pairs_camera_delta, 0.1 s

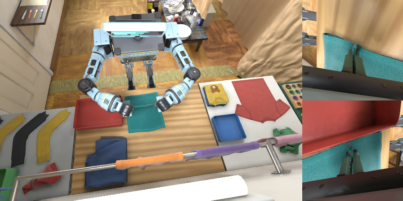R -174 55 1102, -9 -1 100, -14 -99 -2, 5. L 55 23 1125, -11 -2 99, 14 99 3, 3. Base. Camera 1835, 2 -43 -90

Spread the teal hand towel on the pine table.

R: position x=+0 y=+4 z=+6 rotation rx=+0.6 ry=-0.3 rz=+0.1 grip=-5 | L: position x=+2 y=+4 z=+6 rotation rx=+0.7 ry=+0.2 rz=-0.1 grip=-3
